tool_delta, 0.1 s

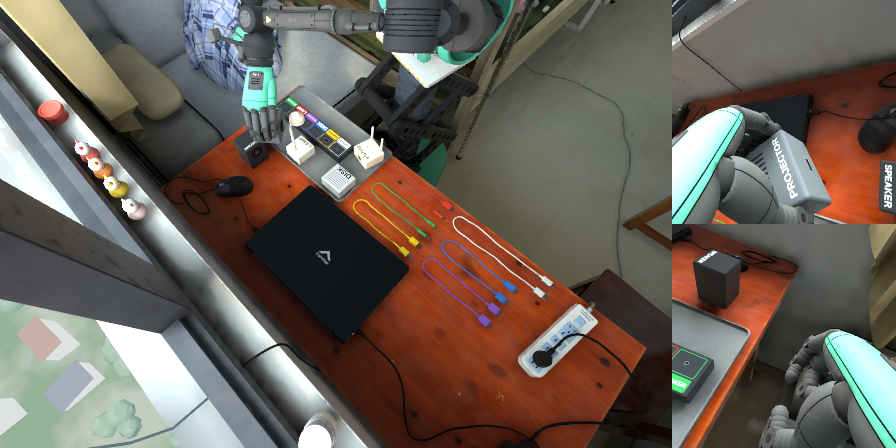R -273 771 915, 26 93 -27, -70 -1 -71, 15, tips 17 26 106, 17 68 108, 6 44 74, -10 40 66, -21 39 60. L -205 660 574, 2 100 -1, 14 1 99, 69, tips 15 -5 125, 21 -89 125, 4 -89 125, -12 -89 122, -27 -92 108. Base. Camera 878, -3 91 41, 100 3 0

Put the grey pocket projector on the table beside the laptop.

R500500500500500500499t500500500i500500500m500500499r500500499l500500500 L497487532500500482485t503441482i499533495m501519497r501509500l500501501 B500500500
